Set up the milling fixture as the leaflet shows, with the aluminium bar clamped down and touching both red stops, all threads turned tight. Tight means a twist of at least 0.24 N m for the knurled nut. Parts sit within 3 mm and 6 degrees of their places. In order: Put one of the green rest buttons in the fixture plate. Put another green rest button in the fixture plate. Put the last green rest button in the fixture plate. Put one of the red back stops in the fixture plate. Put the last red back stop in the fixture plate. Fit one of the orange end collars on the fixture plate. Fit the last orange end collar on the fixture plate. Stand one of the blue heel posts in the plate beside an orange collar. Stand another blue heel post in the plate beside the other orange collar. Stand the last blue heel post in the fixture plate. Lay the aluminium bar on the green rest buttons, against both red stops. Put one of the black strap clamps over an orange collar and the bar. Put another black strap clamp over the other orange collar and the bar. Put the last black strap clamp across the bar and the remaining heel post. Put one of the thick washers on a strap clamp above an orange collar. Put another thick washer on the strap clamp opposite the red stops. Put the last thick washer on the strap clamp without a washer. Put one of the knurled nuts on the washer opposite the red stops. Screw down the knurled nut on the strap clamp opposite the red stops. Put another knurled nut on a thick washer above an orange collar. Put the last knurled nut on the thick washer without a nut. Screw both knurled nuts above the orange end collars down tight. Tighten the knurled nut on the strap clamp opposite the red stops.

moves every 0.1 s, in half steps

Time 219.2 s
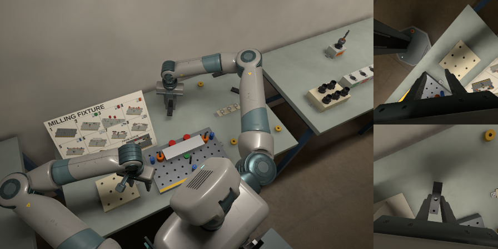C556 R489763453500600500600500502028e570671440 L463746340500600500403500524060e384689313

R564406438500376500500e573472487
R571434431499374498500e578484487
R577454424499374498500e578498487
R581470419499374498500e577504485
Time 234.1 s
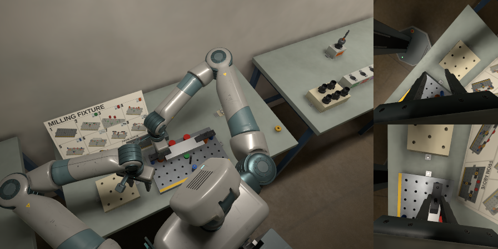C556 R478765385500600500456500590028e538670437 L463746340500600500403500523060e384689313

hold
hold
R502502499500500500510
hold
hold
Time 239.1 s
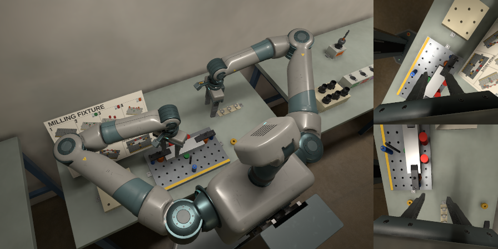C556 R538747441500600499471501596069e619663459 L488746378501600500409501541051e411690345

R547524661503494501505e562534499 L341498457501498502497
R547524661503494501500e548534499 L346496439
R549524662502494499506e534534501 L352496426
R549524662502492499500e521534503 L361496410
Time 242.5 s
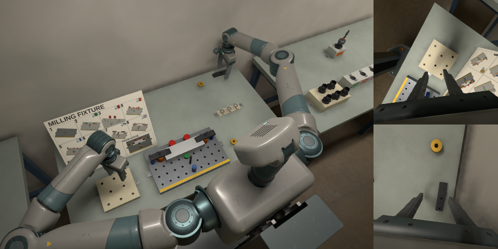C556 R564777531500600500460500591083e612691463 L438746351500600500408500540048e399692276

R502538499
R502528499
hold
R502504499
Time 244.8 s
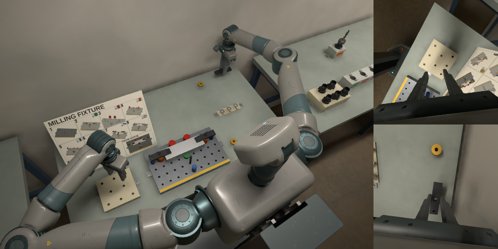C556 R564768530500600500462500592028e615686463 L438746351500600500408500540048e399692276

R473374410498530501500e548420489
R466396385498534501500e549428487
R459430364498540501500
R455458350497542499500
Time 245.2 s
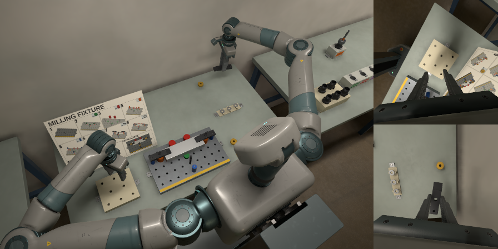C556 R558751514500600501479499598028e625673460 L438746351500600500408500540048e399692276

R452480342497546499500
R451490340497548499500
R451496340498552501500
R450498339498554501500e491476497
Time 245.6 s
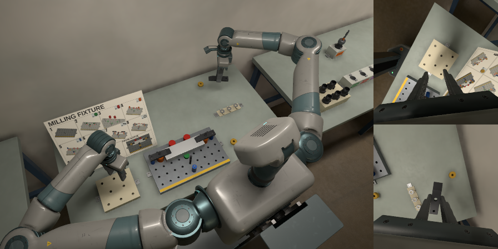C556 R550748489500600501505499600028e629668459 L438746351500600500408500540048e399692276

R450498339498556501500e474470498
R450498339498556501500
R450498339498556501500
R450498339497556499500
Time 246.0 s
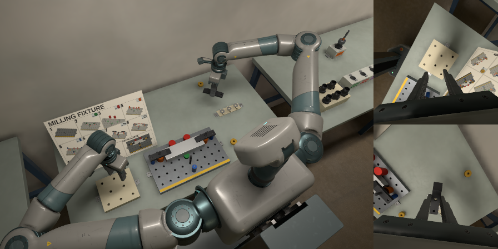C556 R542748464500600501536499593028e625663458 L438746351500600500408500540048e399692277

R450498339496554501500
R450498339497554499500e412466499
R450498339498552501500e403466495
R450498339498550501500e390462490
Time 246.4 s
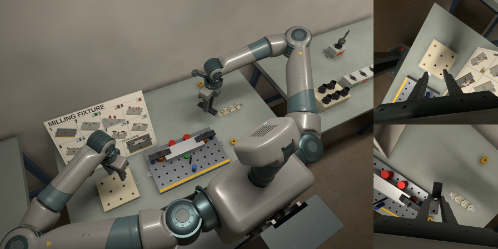C556 R533748438501600501562499578028e612658458 L438746351500600500408500540048e399692277

R450498339498548501500e378464483
R450498339498546501500e369464477
R451500338498542501500e358468468
R451500338498538501500e354470458
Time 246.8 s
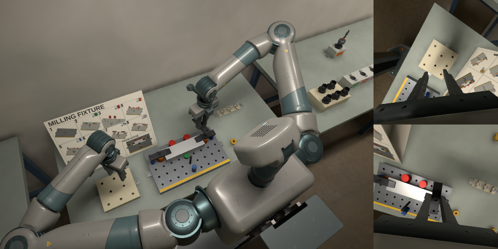C556 R525748413500600501581499559028e592652455 L438746351500600500408500540048e399692277

R452500342498532501500e350474449
R454504348497526499500e353478442
R460508368
R469516393
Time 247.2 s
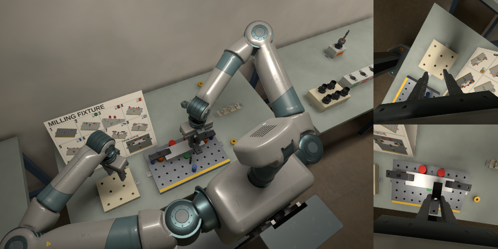C556 R517749389501600501589499546028e568647446 L438746351500600500408500540048e399691277

R482522430498504501500
R493524464
R501520487
hold
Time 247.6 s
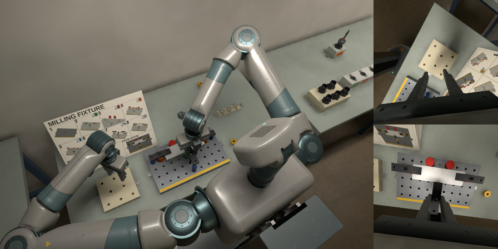C556 R514753380500600500590500544028e559649442 L438746351500600500408500540048e399691277

R502504499
hold
hold
hold
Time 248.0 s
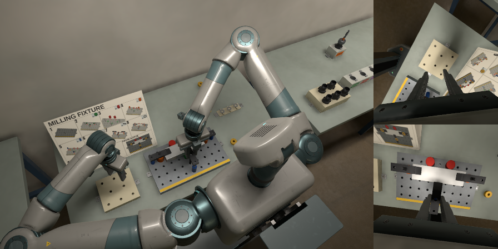C556 R514754380500600500590500544028e558649442 L438746351500600500408500540048e399691277

hold
hold
hold
R504498499
hold
hold
R504498499
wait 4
R503500501
R503506501
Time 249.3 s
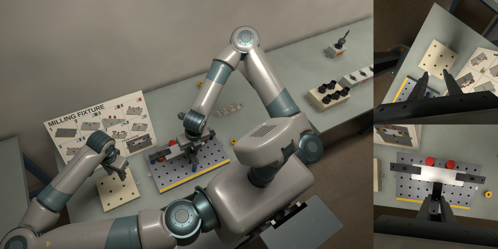C556 R514754380500600500590500544028e558649442 L438746351500600500408500540048e399691277

R503510501500498500500
R503512501
R502514499
R502518499
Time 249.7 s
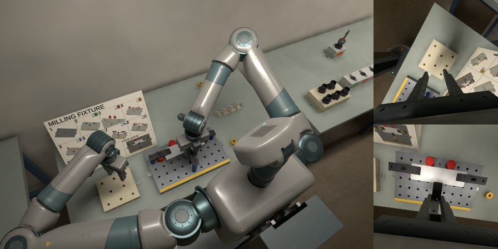C556 R514756381500600500589500545028e558651443 L438746351500600500408500540048e399691277

R502530499
R502542499
R503542501
R503534501
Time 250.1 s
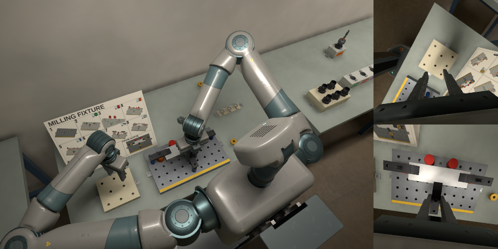C556 R514762380501600500589499545028e555656443 L438746351500600500408500540048e399691277

R504518499
R504508499
hold
R502500499
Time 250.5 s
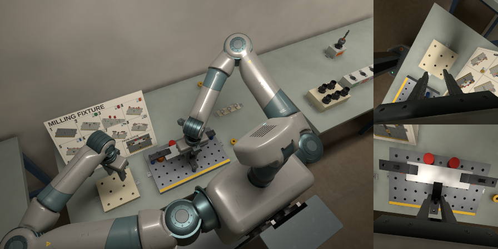C556 R514765380500600500589500545028e554658443 L438746351500600500408500540048e399691277

hold
hold
R502502499500500500510
hold
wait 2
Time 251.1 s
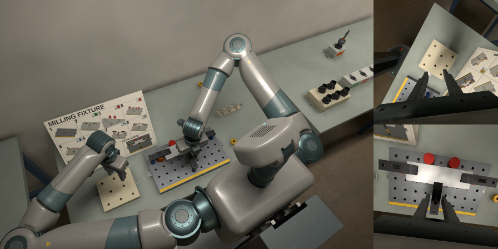C556 R514765380501600500589499545038e554658443 L438746351500600500408500540048e399691277

R504496499
R504484499e506486498
R503466501e513474498
R505444504e526458499
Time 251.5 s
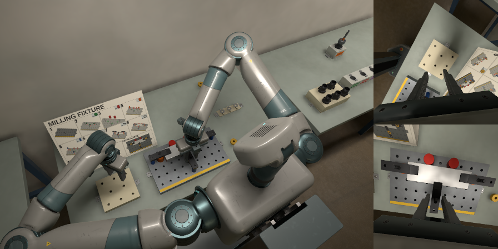C556 R514762381500600500589500545038e555656443 L438746351500600500408500540048e399692277

R512428514e544448504
R531428542
R552440574
R571460606
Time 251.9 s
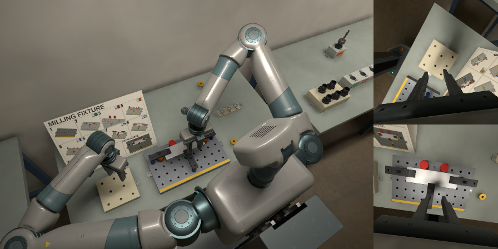C556 R517753386500600500589500545038e566649446 L438746351500600500408500540048e399691277

R583476625
R590488635e677512552
R591494636500500500497e678518540
R590496637e675524527
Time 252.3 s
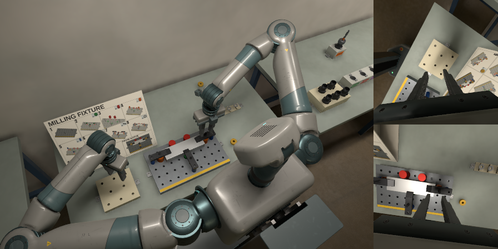C556 R533750410500600499589501545035e594650454 L438746351500600500408500540048e399692277

R590498637e671530518
R591500639e661532507
R593500640
R592500641
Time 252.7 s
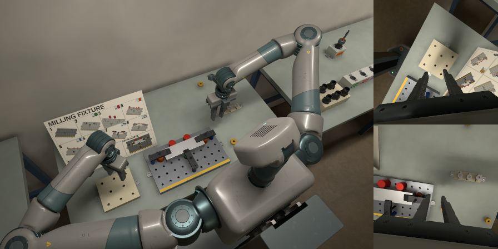C556 R547750432500600499589501545035e622655456 L438746351500600500408500540048e399692276

R591504639
R590516637e609542483
R586534632e593544484
R577562619e565548490
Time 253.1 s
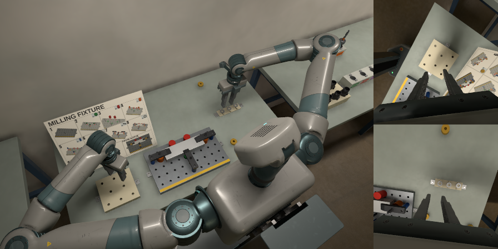C556 R561753454500600499589501545035e642662453 L438746351500600500408500540048e399692276

R564586599
R546598568
R528594542
R512574518
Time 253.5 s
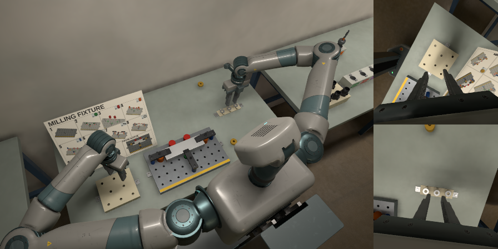C556 R569768466500600499589500545035e648671453 L438746351500600500408500540048e399692276

R504552507
R500530500
hold
hold
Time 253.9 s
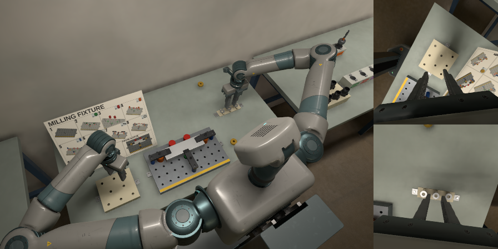C556 R569773466500600500589500545035e647674454 L438746351500600500408500540048e399692277

hold
R502500499
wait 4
R499498498
hold
hold
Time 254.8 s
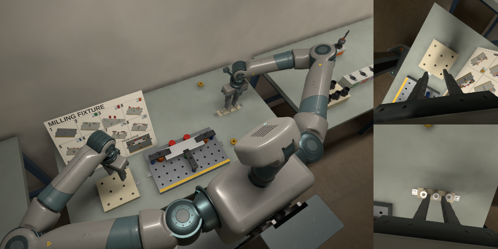C556 R569774466500600500589500545035e647675454 L438746351500600500408500540048e399692277

hold
hold
R502510499
R503522498
R503530498e496528505
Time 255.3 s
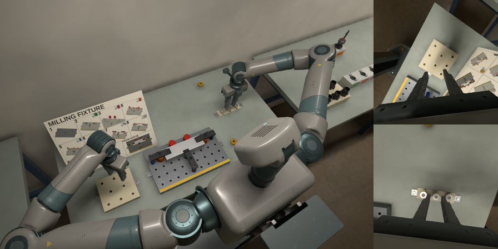C556 R569776466500600500589500545035e647675455 L438746351500600500408500540048e399692277

R502530499e501532504
R502522499
hold
R502504499
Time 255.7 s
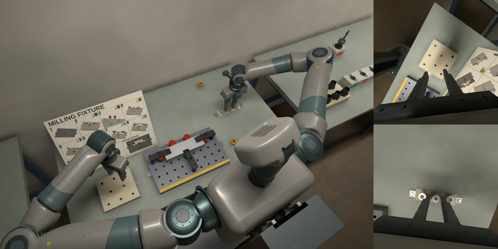C556 R569779466500600500589500545035e647679455 L438746351500600500408500540048e399692277

hold
R502500499500502500465
hold
hold
